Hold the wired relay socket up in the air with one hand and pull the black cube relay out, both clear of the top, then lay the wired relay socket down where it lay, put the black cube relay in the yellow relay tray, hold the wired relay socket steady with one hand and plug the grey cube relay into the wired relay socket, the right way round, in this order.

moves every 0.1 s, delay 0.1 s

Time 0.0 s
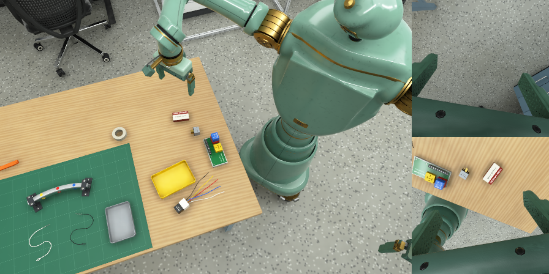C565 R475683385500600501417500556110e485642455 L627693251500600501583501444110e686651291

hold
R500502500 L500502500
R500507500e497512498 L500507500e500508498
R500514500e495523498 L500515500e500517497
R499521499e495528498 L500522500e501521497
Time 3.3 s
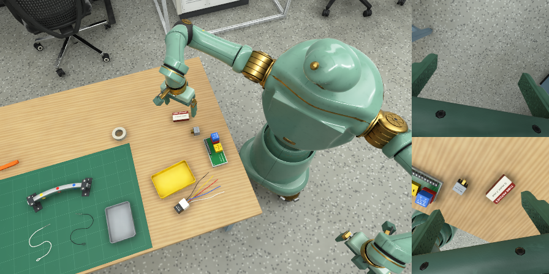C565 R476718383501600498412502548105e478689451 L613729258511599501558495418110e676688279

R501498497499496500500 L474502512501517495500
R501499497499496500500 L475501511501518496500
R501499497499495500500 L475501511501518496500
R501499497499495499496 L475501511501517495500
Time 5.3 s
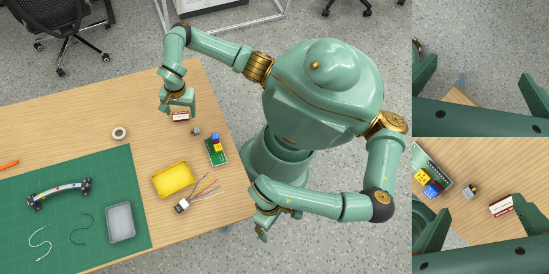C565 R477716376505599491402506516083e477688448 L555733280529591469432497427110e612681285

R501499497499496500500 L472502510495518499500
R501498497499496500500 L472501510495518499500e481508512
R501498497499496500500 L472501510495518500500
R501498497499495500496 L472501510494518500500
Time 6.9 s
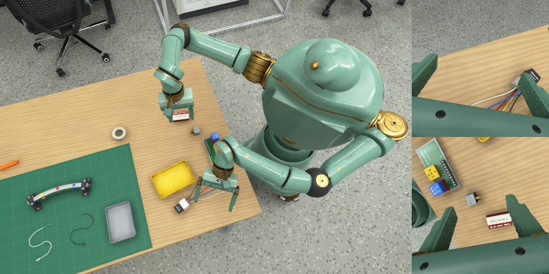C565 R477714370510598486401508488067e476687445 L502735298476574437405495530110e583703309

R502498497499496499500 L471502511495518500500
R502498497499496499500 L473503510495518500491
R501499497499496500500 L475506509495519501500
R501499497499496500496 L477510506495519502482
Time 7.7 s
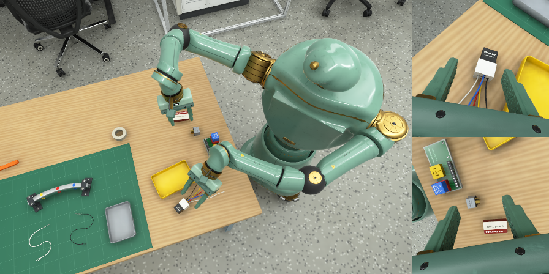C565 R478713367513598484403509476058e475686443 L484744303446566448431500572060e582708311

L498507499499506502500
L500502500500502501500
hold
hold
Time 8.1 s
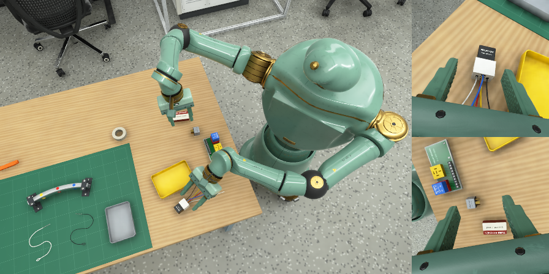C565 R478713367513598484404509475058e475686443 L483747302441564451436500577060e585710308

hold
hold
R501499500
L501499500
hold
R501499501
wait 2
L497507502500501500492
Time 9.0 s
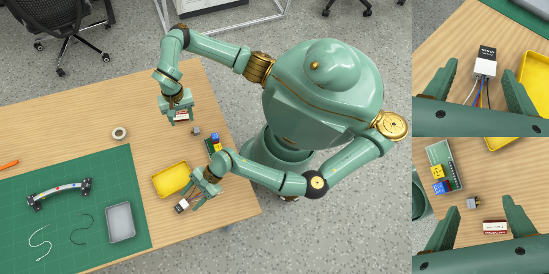C565 R478713367513598484404509475058e475686443 L483747302441564451436500577060e585710308

L494516502
L491520500500501500500
L490518498
L493512498
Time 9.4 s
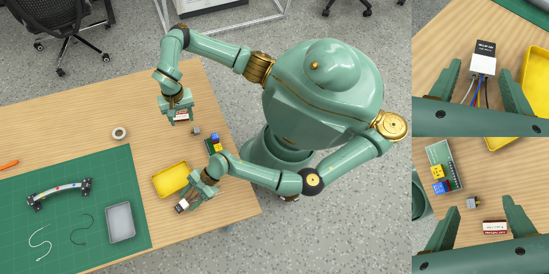C565 R478713367513598484404509475058e475686443 L480754302441565452437500578052e583713311

L496505498
hold
hold
hold
L500499500500500500460
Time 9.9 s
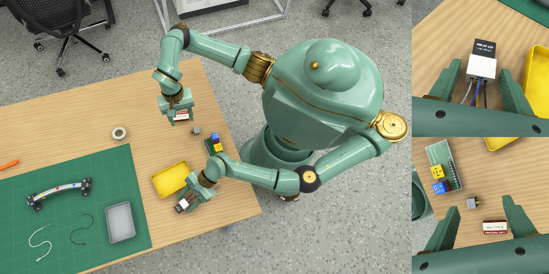C565 R478713367513598484404509475058e475686443 L478756301441564452437500578052e582714314

L500500500500500500460
L501499500500500500462
L501499501
L501492501500501500500
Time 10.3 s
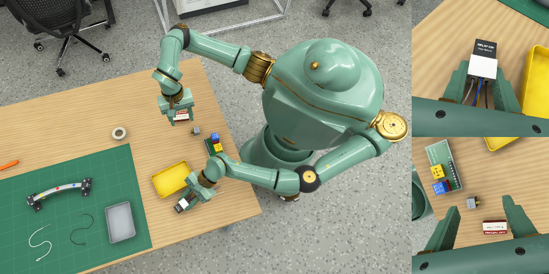C565 R478713367513598484404509475058e475686443 L478756301441564452437500578032e582714314

L503480503
L507468506500504500500
L511459511500510500500
L515454515500515500500
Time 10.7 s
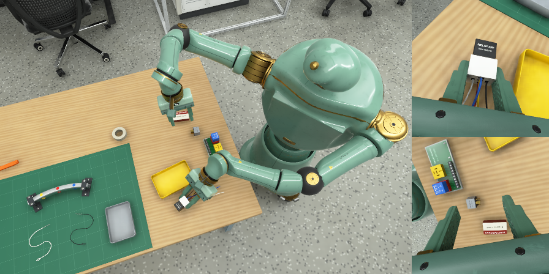C565 R478713367513598484404509475058e475686443 L480746303438564455441500581031e585709307

L516454516500517500500
R506499496500497500500 L519458515500517500500
R514499489499493500500 L524464513500518499500
R524500480497488499500 L532472510500518499500
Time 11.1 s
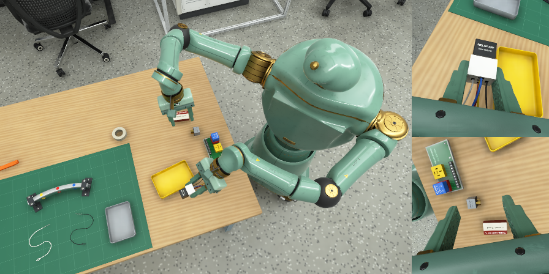C565 R480713366514598484405509472058e475685441 L488728310429564471463500593031e594702295

R532500473496484499500 L540480507501518500500
R536499470495483499500e497488476 L545487505501518500500
R537499469495482499500e497489474 L548491503500518499500
R537499470495482498500e498490471 L549492503500519499500
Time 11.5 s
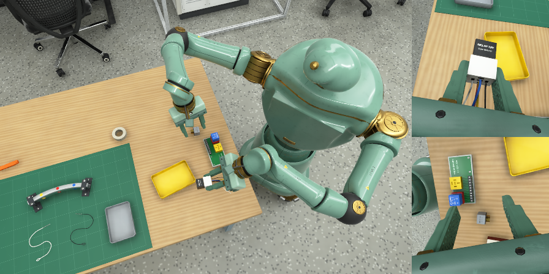C565 R491713356519597482412508453058e474682434 L503720312424564489485500599031e607701286

R537499470495482498500 L550493503501519499500
R537499470495481499500 L551493503501518499500
R538499470494481499500 L551492503500518499500
R538500470494482498500 L551493503500518499500
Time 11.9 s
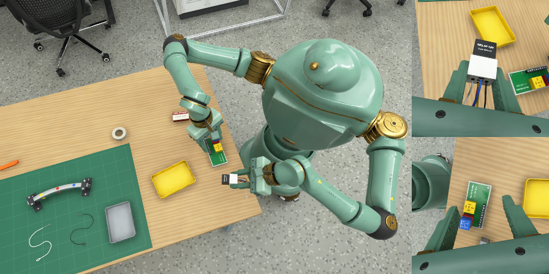C565 R509713341526595482431506428058e474678416 L527716314424564511515500599031e632703275

R537500470495482498500 L551493503501518499500
R537499471496484498500 L546493503501517500500
R536499474496488499500 L536495502500513500500
R533499479497492499500 L522497502500508499500
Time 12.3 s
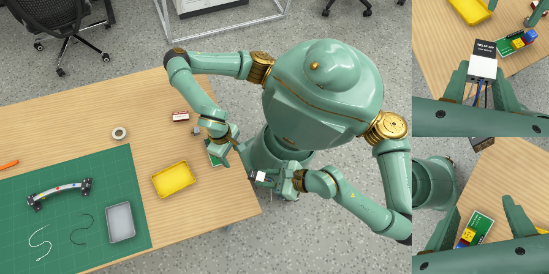C565 R524713330532593484449503414058e476677403 L545714315428564528537500593031e646705273

R530499483e510494474 L509498502501504499500
R525499487499499500500e509492482
R518499491
R511499495
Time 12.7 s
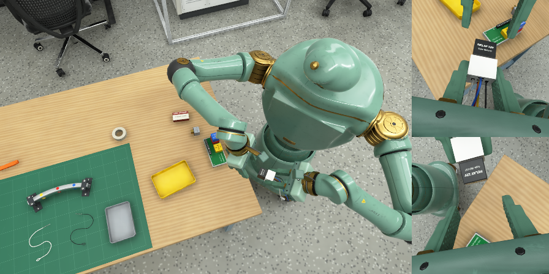C565 R538713322534593484456501410058e481674390 L551713315431564534544499590031e651705273

R505499498
hold
hold
hold
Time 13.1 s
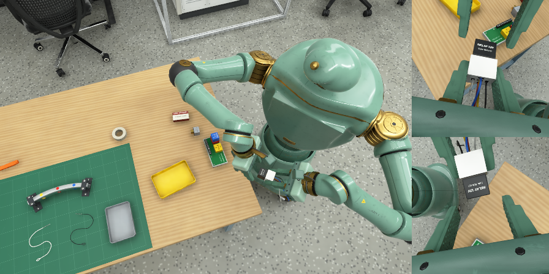C565 R540713321534593484456500410058e481674389 L551713315431564534544499590031e651705273

hold
hold
hold
hold
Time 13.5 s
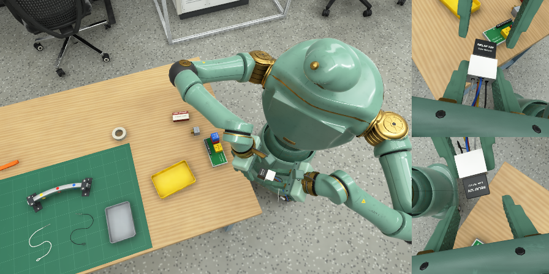C565 R539713321534593484456500410058e481674389 L551713315431564534544499590031e651705273

hold
hold
hold
hold
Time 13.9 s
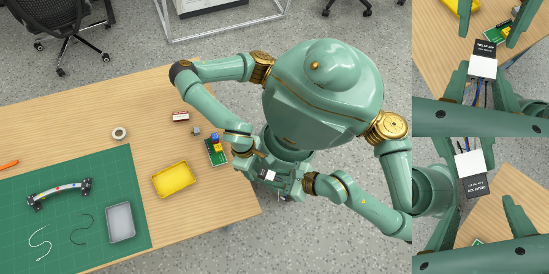C565 R539713321534593484456500410058e481674389 L551713315431564534544499590031e651705273

hold
hold
R492500500500498499500 L492500500499499500500
R482500498499496499500 L483500500499497500500
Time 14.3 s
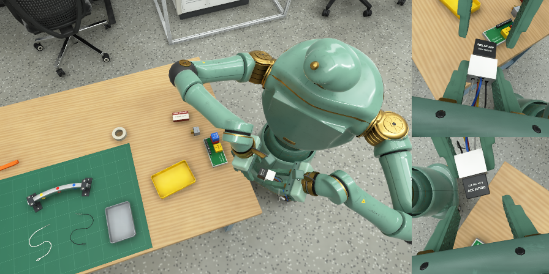C565 R539713321534593484456500410058e481675389 L551713315431564534543499590031e650705273

R474501496499495499500 L473500500500494500500
R470501495500494499500 L468499501500493501500
R469501495500493499500 L467499500500493501500
R469501496500493499500 L467500500500493501500
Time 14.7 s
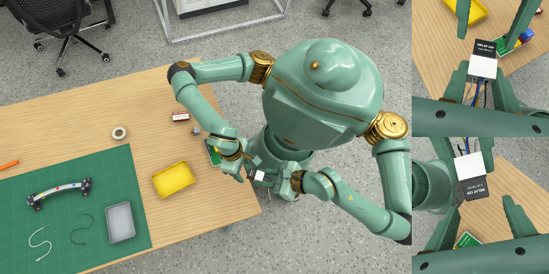C565 R529713319537592486463501407058e479678391 L540713315429565529537500593031e641704274

R469501496500493499500 L466499500500493501500
R470501496499493499500 L467499500499493501500
R476501497499495499500 L473499500499494501500
R483500498500497500500 L481499500500496500500
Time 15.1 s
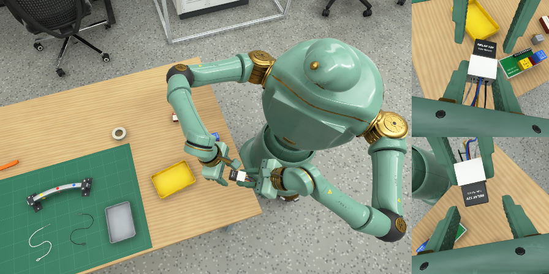C565 R516714317541591490474501404058e478682391 L526714315427564522528500596031e628703276

R492500499500498500500 L491499500
L498499500500499501500
hold
hold
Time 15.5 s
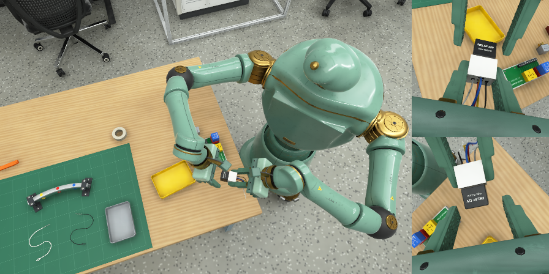C565 R511715316542590491477501403058e478683390 L520714314426564519524500597031e624702277

hold
hold
hold
R501499500
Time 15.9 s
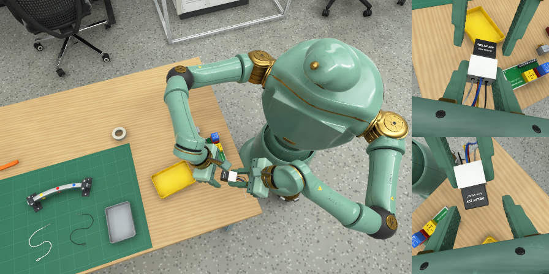C565 R511714316542591491477501403058e478683390 L520714314426564519524500597031e624702277

hold
hold
hold
hold
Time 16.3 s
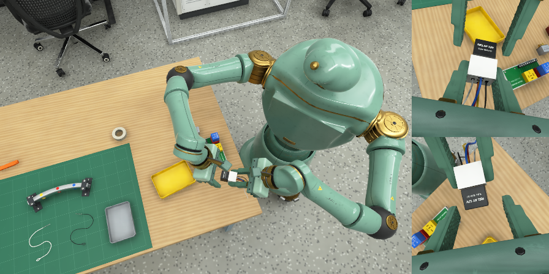C565 R511714316541591491477501403058e478683390 L520714314426564519524500597031e624702277

hold
hold
hold
R504499500500500501500
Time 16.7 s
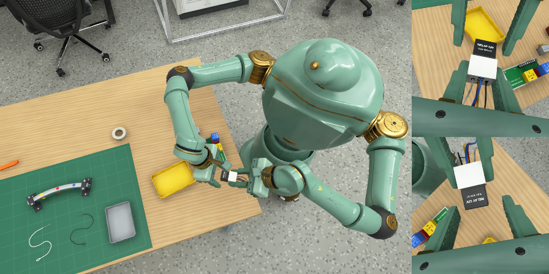C565 R511714316541591491477501403058e478683390 L520714314426564519524500597031e624702277

R507500500
R509500500500500501500
R508500499
R505500499
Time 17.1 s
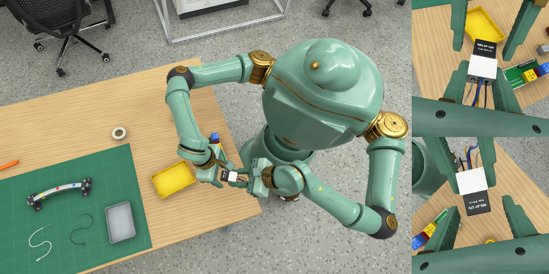C565 R514715315540591491477501403058e479682389 L520714314426564519524500597031e624702277

R503500500
R501499501
R500499501500500500460
R500499501500500500460
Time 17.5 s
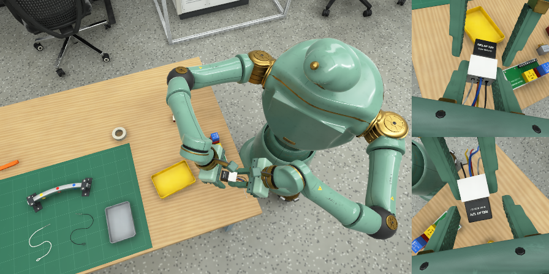C565 R515715315540591491477501403058e479682389 L520714314426564519524500597031e624702277

R501499501500500500460
R501499500500500500490
R501499500500500500490
R501500500500500500490
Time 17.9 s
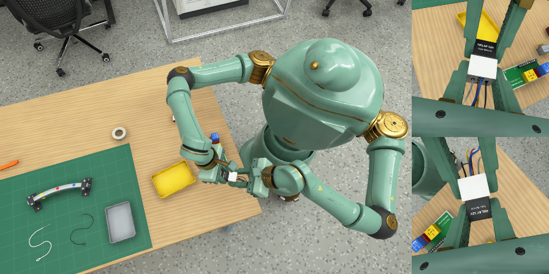C565 R515715315540591491477501403027e479682389 L520714314425564518524500597031e624702277

hold
hold
R500499501
hold
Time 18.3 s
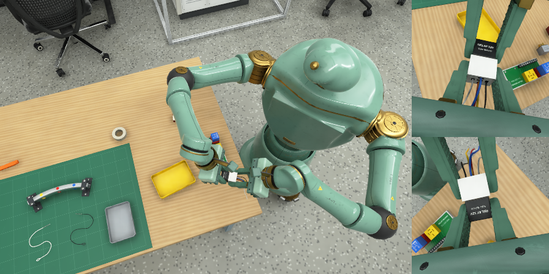C565 R515715315540591491477501403027e479682389 L521714314426564518524500597031e624702277

hold
hold
R499500501500500501500 L502499500
R497499501500499502500 L504499500
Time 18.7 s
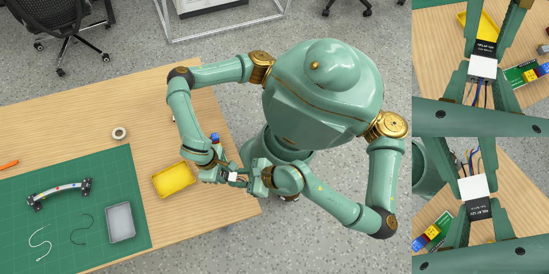C565 R515715315540591491477501403027e479682389 L520714314426564518524500597031e624702277

R496499501500496502500 L505499500
R494500501500494502500 L505499499
R494500502500502502500
R494500503501510502500 L505499499
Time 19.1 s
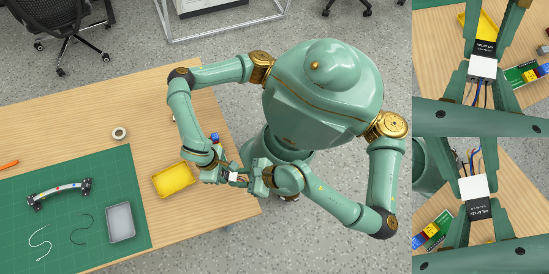C565 R515715315540591493481501402027e479682388 L521714314425564518523500597032e624703277

R494499502500503502500
R493499500500493502500
R493500501500499502500
R494500503500508502500
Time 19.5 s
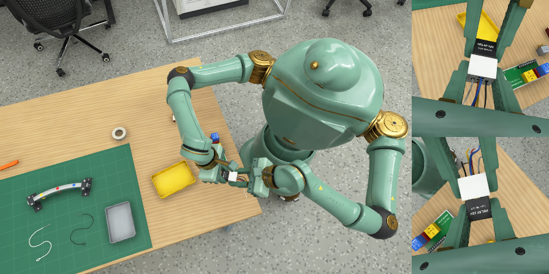C565 R515715315540591493480501402027e479682389 L521714314425563518524500597032e624703277

R494499503500502502500
R493499500500493502500
R494500500500499502500
R494500502501508502500e498496508
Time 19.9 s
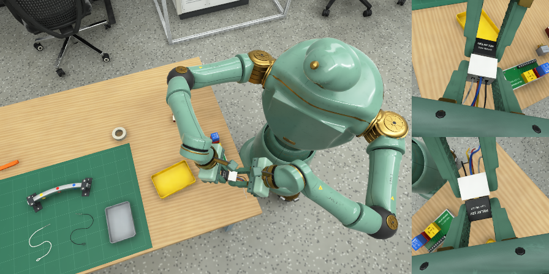C565 R514715315540591493480501402027e479682389 L521714314425564518524500597032e624703277

R493499503500502502500e500495504 Le505494498
R493499501500493502500
R494500501500499502500
R494500502501510502500
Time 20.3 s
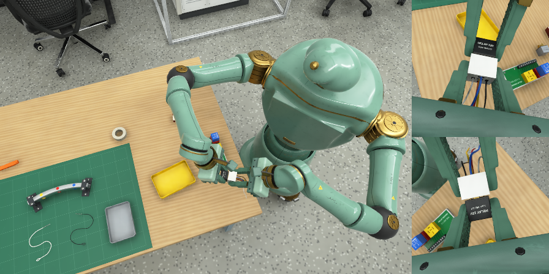C565 R514715316540591493480501402027e479681389 L521714315425564518524500597032e625702277

R494499503500510502500
R494499502500505502500
hold
hold
